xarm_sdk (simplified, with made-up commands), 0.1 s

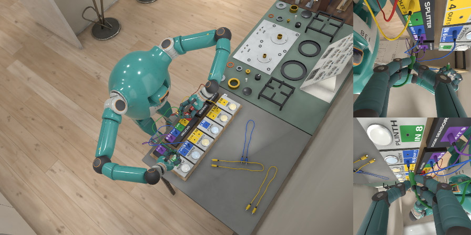R 457 -236 148, -14 77 -62, -99 -10 9, 2, tips 0 -10 144, 12 12 147, -12 6 145. L 354 -40 175, -36 -73 -58, 93 -36 -12, 3, tips 0 10 145, 12 -9 146, -12 -11 146. Base. Camera 916 -516 1475, -39 30 -87, 77 62 -13
right.set_servo_cartesian([456.7, -235.6, 148.2, 171.4, 51.2, -90.8])
right.set_gripper_position(14)
right.move_thumb(0.0, -10.2, 144.3)
right.move_index(11.5, 12.3, 146.6)
right.move_middle(-11.5, 5.6, 145.4)
left.set_servo_cartesian([354.5, -40.1, 175.4, -168.1, 53.4, 78.4])
left.set_gripper_position(20)
left.move_thumb(0.0, 9.8, 145.1)
left.move_index(11.5, -9.5, 146.0)
left.move_middle(-11.5, -11.2, 145.7)
base.move(0.0, 0.0, 0.0)

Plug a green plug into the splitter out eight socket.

right.set_servo_cartesian([453.1, -249.0, 129.5, 171.1, 51.1, -89.1])
right.set_gripper_position(0)
right.move_thumb(0.0, -1.2, 140.5)
right.move_index(11.5, 3.6, 142.8)
right.move_middle(-11.5, -0.4, 142.7)
left.set_servo_cartesian([346.1, -48.0, 138.2, -162.6, 51.9, 82.1])
left.set_gripper_position(0)
left.move_thumb(0.0, -3.6, 138.9)
left.move_index(11.5, 2.6, 140.8)
left.move_middle(-11.5, 2.4, 139.7)
